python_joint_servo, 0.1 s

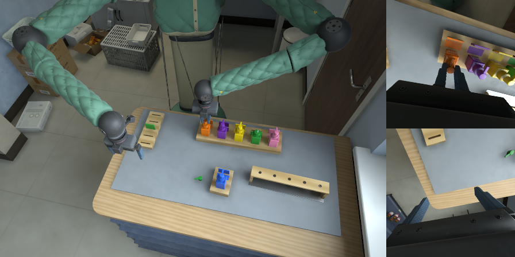R joints 85 43 -96 94 -95 80 -117, 834 -221 230, 0 0 -100, 20 98 0, 110. L joints 88 38 -115 119 75 -69 76, 607 92 141, 0 0 -100, 16 99 0, 18. Torso joints 887. Base. Camera 1351 106 1159, -56 -6 -82, -3 100 -5
right.servo_j([1.479, 0.750, -1.683, 1.644, -1.655, 1.398, -2.033])
right.gripper.move(0.110)
left.servo_j([1.539, 0.661, -2.000, 2.086, 1.305, -1.199, 1.318])
left.gripper.move(0.018)
torso.move(0.887)
base.move(0.000, 0.000, 0.000)

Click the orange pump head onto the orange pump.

right.servo_j([1.479, 0.748, -1.682, 1.639, -1.654, 1.398, -2.036])
left.servo_j([1.521, 0.655, -2.006, 2.070, 1.290, -1.188, 1.316])
left.gripper.move(0.009)
